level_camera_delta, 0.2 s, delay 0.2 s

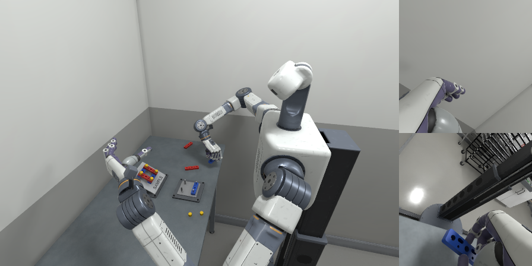R 83 743 1019, -8 99 -11, 83 1 -56, 8, tips 18 30 106, 18 63 108, 7 44 66, -10 40 59, -21 40 53. L -217 358 568, 19 -13 97, 98 14 -17, 96, tips 15 12 123, 21 -106 124, 4 -106 125, -13 -107 122, -28 -104 102. Camera 784, 0 48 88, 100 0 0

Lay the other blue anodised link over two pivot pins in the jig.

R485483483500535500492t500506497i501491496m500501496r500501498l500501498 L500500500
